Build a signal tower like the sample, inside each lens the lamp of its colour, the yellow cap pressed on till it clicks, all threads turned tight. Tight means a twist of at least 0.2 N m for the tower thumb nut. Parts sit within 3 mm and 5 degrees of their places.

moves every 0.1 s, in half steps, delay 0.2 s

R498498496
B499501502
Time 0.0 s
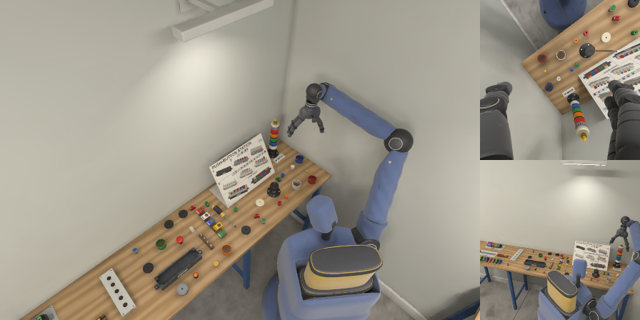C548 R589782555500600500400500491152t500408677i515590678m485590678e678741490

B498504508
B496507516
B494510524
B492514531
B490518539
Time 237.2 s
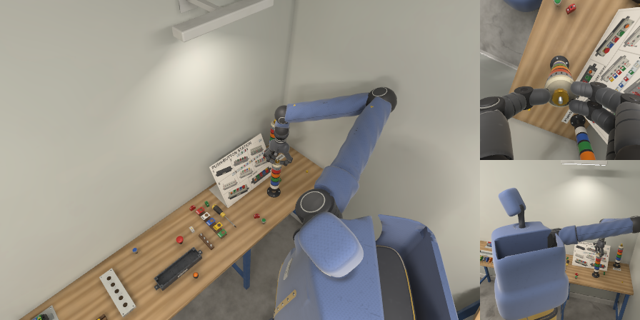C548 R552822532500600500405500532028t500474658i515524660m485524660e644690498

R500498496502404500500e490490503
R500498498502404500500
R500498498500402498500
R500498498500402498500e489486505
R500498498502402500500
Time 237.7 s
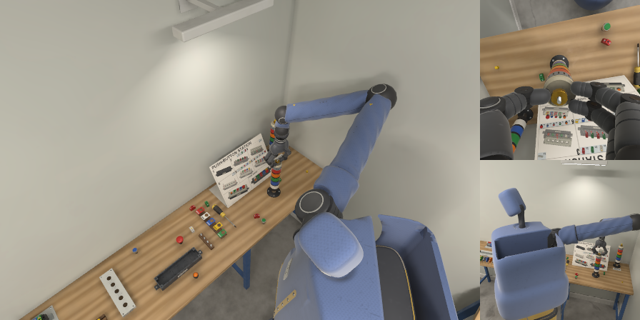C548 R552822532500600500417500444027t500475658i515524660m485524660e642686498

R500498498502404500500e490490503
R502498496502404500500
R500498498500402500500
R500498498500402500500e488486503
R500498498502402500500
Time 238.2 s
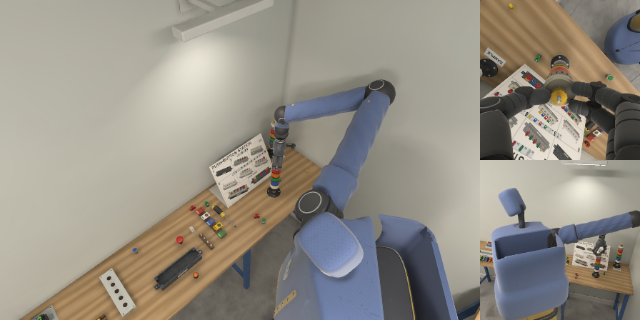C548 R552822532500600500494500400027t500475658i515524660m485524660e640681498

R500498496502404500500e488488503
R502498496500404500500i500500501
R500498498500404500500
R500498498502402500500t500502500i500498501m500498501e486488504
R500498498502402500500t500505500i500500501m500495500
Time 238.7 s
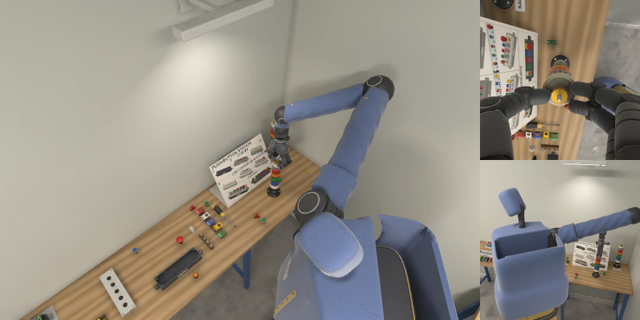C548 R552822532500600500569500428027t500475658i515524660m485524660e636676498

R500498498500402500500
R502498498500404500500t500504500i500501500m500495500e486488504
R502498498500404500500t500498500m500495500
R502500496500422502500m500495500
R502502496500460502500m500495500
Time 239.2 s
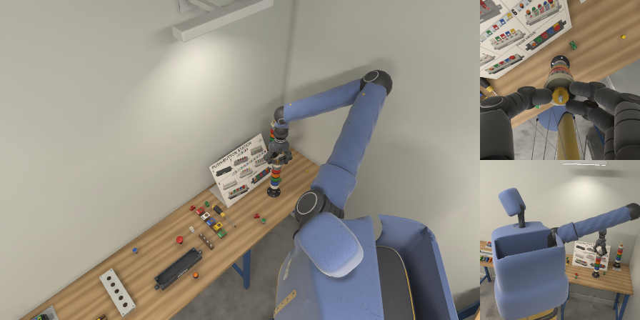C548 R552822532501600500598499521021t500478659i515523660m485519660e633671498

Rt500502500i500499500m500500499
Rt500505498i500497499m500499499
R498502498500520500500t500508497i500494498m500497498
R500502498500558500500t500507497e507524505
R500500498500588500500t500507497i500496499m500495498
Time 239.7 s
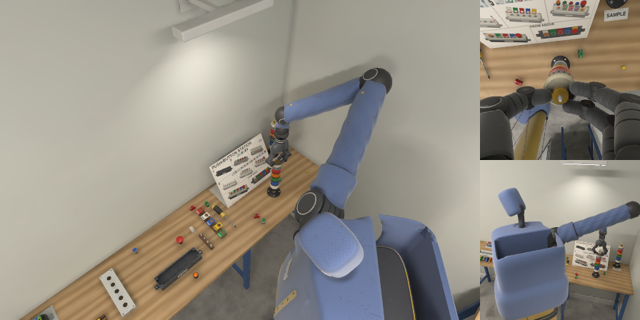C548 R552822532500600500584500554020t500477658i515523660m485515659e631668498

R500498500500598500500t500506498i500497499m500496499
R502498500500600500500i500497499e513524505
R502498500500600500500t500506498i500496499m500496499
R504498500498600500500e513528505
R504500498498602500500t500507498
